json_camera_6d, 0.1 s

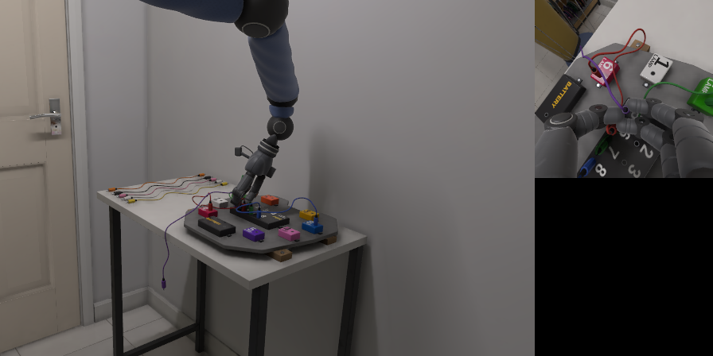R -90 80 1399, -48 86 16, 24 -5 97, 0, tips 0 -11 157, 15 13 160, -15 0 156. Base. Camera 1335, 6 -96 -27
{"arm": {"position": [-0.090, 0.080, 1.399], "rotation": [-0.841, -0.508, 0.187, 0.243, -0.045, 0.969], "gripper": 0.000, "thumb": [0.000, -0.011, 0.157], "index": [0.015, 0.013, 0.160], "middle": [-0.015, 0.000, 0.156]}, "base": [0.000, 0.000, 0.000]}

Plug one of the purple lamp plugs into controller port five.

{"arm": {"position": [-0.090, 0.087, 1.401], "rotation": [-0.841, -0.507, 0.188, 0.243, -0.044, 0.969], "gripper": 0.000, "thumb": [0.000, 0.011, 0.141], "index": [0.015, -0.012, 0.147], "middle": [-0.015, -0.010, 0.148]}, "base": [0.000, 0.000, 0.000]}
